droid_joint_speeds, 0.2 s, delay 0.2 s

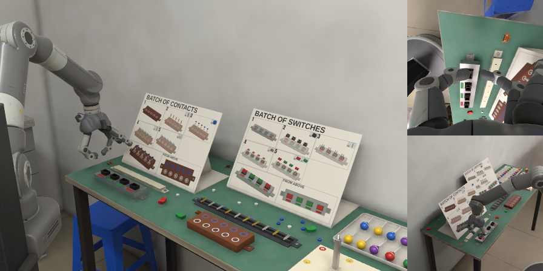R joints -15 36 -25 94 -3 61 5, 644 -58 83, 1 -6 -100, 81 -58 5, 20, tips 0 -23 158, 30 124 157, 0 20 160, -30 125 156. Torso joints 685. Base. Camera -936 -588 760, 93 8 -35, 8 -100 -1

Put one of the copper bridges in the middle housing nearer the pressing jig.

[0.19, 0.58, 0.10, -1.03, -0.14, 0.53, -0.33, 0.88, 0.000, 0.000, 0.000, 0.000, 0.000, 0.000, 0.000, 0.000, 0.000, 0.000, 0.000, 0.000, 0.000, 0.000, 0.000, 0.00]
